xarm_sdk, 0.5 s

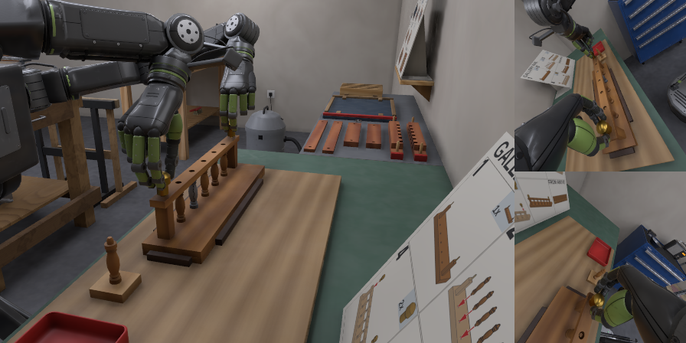R 530 -162 1005, 0 0 -100, -18 -98 0, 24, tips 15 27 124, 24 66 125, 6 66 125, -10 40 66, -21 39 60. L 567 178 1004, 0 0 -100, -8 100 0, 24, tips 15 -28 124, 24 -67 125, 6 -66 125, -10 -40 66, -21 -39 60. Base. Camera 763 -737 1243, -14 92 -36, 99 15 0
right.set_servo_cartesian([530.0, -161.6, 1005.3, -180.0, -0.2, -10.4])
right.set_gripper_position(212)
right.move_thumb(15.0, 26.9, 124.1)
right.move_index(23.6, 66.1, 125.3)
right.move_middle(6.3, 65.7, 125.0)
right.move_ring(-9.8, 40.2, 65.8)
right.move_little(-21.5, 39.0, 59.5)
left.set_servo_cartesian([567.3, 178.3, 1004.2, -179.9, 0.2, -175.6])
left.set_gripper_position(208)
left.move_thumb(15.1, -28.1, 124.2)
left.move_index(24.0, -66.9, 125.4)
left.move_middle(6.0, -66.4, 124.8)
left.move_ring(-9.8, -40.2, 65.6)
left.move_little(-21.5, -39.3, 59.7)
base.move(0.0, 0.0, 0.0)

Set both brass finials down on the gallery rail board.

right.set_servo_cartesian([529.7, -161.4, 1005.9, -180.0, -0.3, -4.4])
right.set_gripper_position(28)
right.move_thumb(20.5, 68.5, 104.4)
right.move_index(20.6, 44.4, 117.0)
right.move_middle(5.5, 44.4, 114.7)
right.move_ring(-9.8, 40.2, 62.8)
right.move_little(-20.5, 39.0, 56.5)
left.set_servo_cartesian([567.2, 178.6, 1004.1, -180.0, 0.3, -170.0])
left.set_gripper_position(29)
left.move_thumb(19.1, -60.9, 110.7)
left.move_index(21.9, -49.8, 119.3)
left.move_middle(6.0, -51.9, 118.5)
left.move_ring(-9.8, -40.2, 62.8)
left.move_little(-21.0, -39.4, 56.9)
base.move(0.0, 0.1, 0.0)
